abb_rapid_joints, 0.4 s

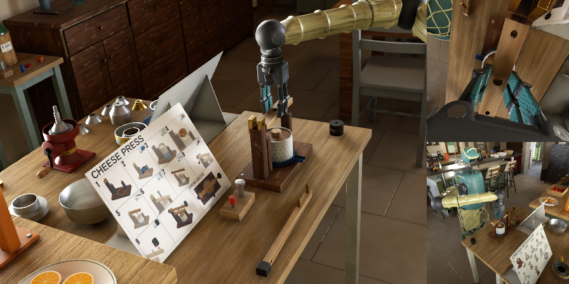R joints 105 41 85 103 102 92 -35, 732 -125 962, 0 0 -100, 99 13 0, 35. Torso joints 515. Camera -75 1129 1681, 57 -67 -48, -79 -60 -11
MoveAbsJ [105.0,40.5,85.0,102.8,102.3,92.0,-35.2], vmax, fine, tool0;
g_MoveTo 35.5;
Set_torso [514.6];

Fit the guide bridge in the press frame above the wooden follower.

MoveAbsJ [104.5,40.6,84.6,103.2,101.8,91.2,-35.0], vmax, fine, tool0;
g_MoveTo 24.1;
